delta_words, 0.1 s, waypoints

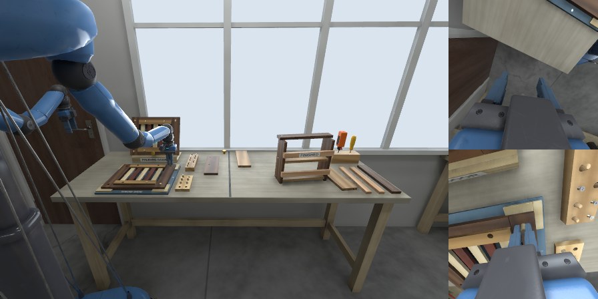R -355 588 1201, 0 100 0, 100 0 0, 10. L -925 356 1187, 0 100 6, 23 6 -97, 63. Base. Camera 648, 0 38 92, 100 0 0

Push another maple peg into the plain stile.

R down 6 tipaway 0 close 10 L away 1 tipleft 1 B500500500
